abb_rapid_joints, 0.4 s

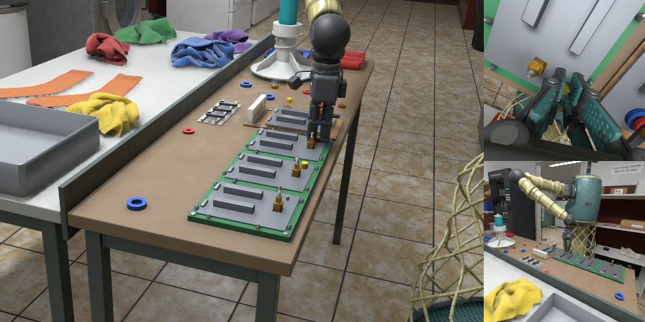R joints 97 50 46 126 -111 -57 101, 519 -220 35, 0 0 -100, -35 -94 0, 9. Torso joints 774. Camera 1073 864 515, -29 -86 -42, -95 30 5
MoveAbsJ [97.2,50.3,45.9,126.5,-111.0,-56.7,101.0], vmax, fine, tool0;
g_MoveTo 8.8;
Set_torso [773.6];

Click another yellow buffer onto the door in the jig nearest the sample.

MoveAbsJ [97.2,50.1,46.0,126.4,-111.1,-56.7,101.2], vmax, fine, tool0;
g_MoveTo 19.0;
